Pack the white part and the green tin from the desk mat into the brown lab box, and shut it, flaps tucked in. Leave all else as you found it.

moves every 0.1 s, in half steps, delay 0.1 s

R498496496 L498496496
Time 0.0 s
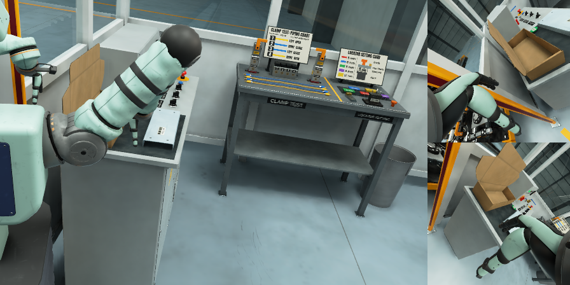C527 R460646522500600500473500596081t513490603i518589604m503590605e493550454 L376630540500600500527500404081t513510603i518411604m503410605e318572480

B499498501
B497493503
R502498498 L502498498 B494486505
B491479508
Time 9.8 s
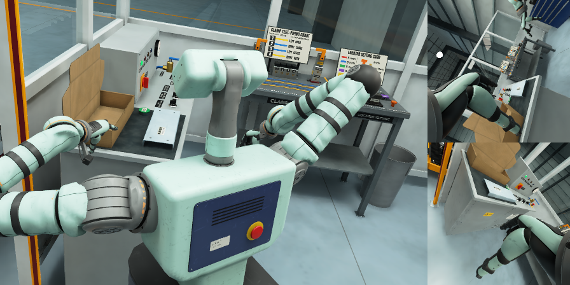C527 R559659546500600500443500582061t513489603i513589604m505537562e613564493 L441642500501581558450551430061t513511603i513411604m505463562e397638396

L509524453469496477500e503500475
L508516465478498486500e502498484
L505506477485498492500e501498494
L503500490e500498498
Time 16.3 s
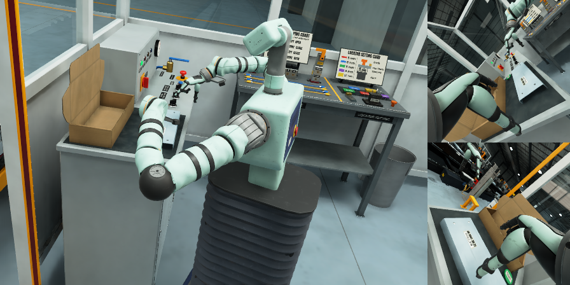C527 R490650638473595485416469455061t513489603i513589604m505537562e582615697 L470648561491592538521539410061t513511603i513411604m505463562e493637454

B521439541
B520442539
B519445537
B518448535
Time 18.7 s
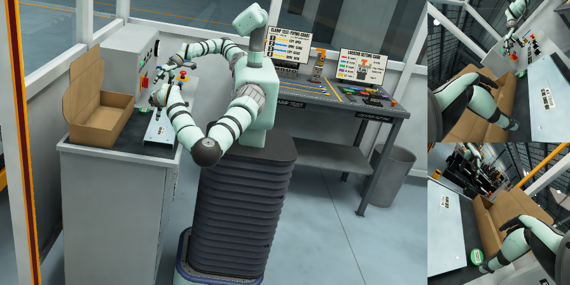C527 R462655676478595478433469432050t513496604i513580604m505537562e532617759 L465654596480592534547539421050t513504604i513420604m505463562e519639501

R503586494t500511487i500489488 L501584494t500489490i499508492
R503580494500502500500t500510491i500491492 L502580496500502500500t500493499i500506499m500500499
R504558496t500505499i500497500m500500499 L502558496t500500498i500500498m500500501
R504532498t500499499i500501499m500499500 L504534496t500498497i500501498m500500501e515526506
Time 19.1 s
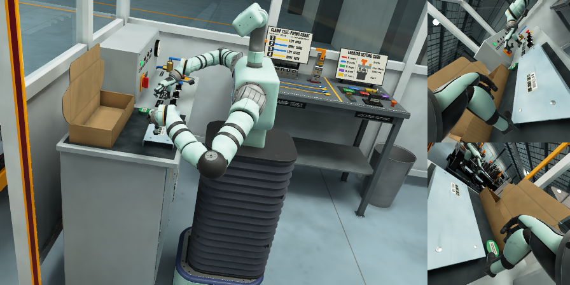C527 R462674674479595478433469433029t513511592i513567592m505537562e531631758 L465672594481592534546539420032t513491596i513430597m505463562e526650503

R502514500t500503499i500498499m500500501 L504514498t500492497i501507498m500500499
R502502500t500502498i500498498m500500501 Lt500501498i500500498m500500499
L502498500t500500498i500498500
Lt500496498i500504498m500500499
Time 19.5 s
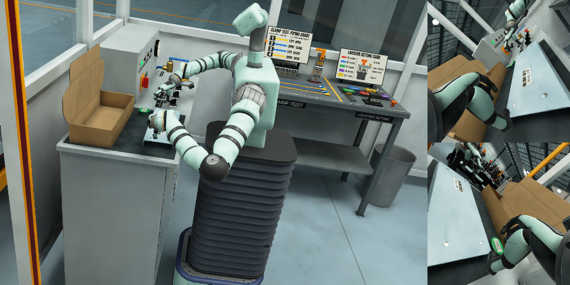C527 R462677674478595478433469433026t513513591i513566591m505537563e532635757 L465676594481592534546539420028t513489593i513433594m505463562e528653503

Ri504495503m499496495 Lt500501498i500499498m500500501
Ri504494504m499498493 Lt500498500i500503499m500501500
Ri504489496m499498493 Lt500504500i500496499m500500501
Ri503488496m500500495
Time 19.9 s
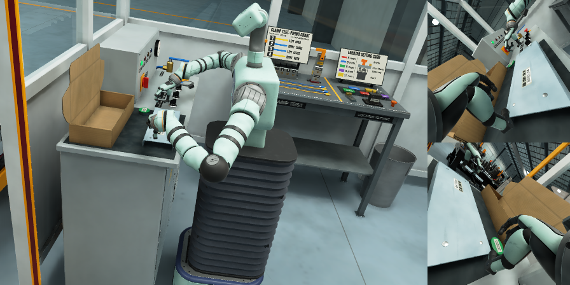C527 R462677674478595478433469433022t513513591i517561594m504534557e532635757 L465676594481592534546539420027t513488591i513433592m505464562e528653503

Ri502489495
Ri500490494 Lt500501499
Ri499490493
Ri499491493
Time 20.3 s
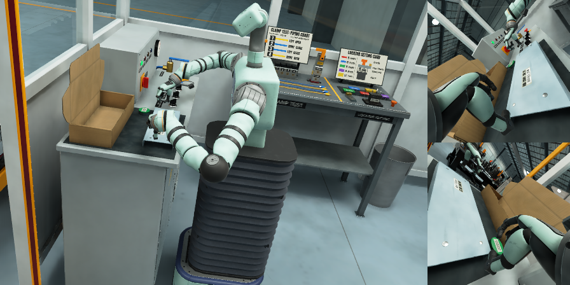C527 R462677674478595478433469433015t513513591i519547586m505534554e532635757 L465676594481592534546539420031t513491591i513430592m505463562e528653503

Ri499492492
Ri499493492
Ri499494491
Ri499495491
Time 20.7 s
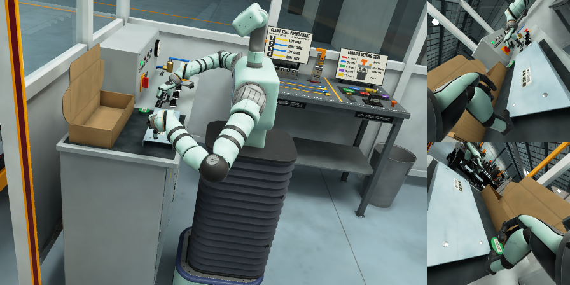C527 R462677674478595478433469433009t513513591i517536575m505534554e532635757 L465676594481592534546539420031t513491591i513430592m505463562e528653503

Ri499495491
R502500500i500496491 L502498500
R502508500i500497491 L502508500
R502520500i500499493 L502520502
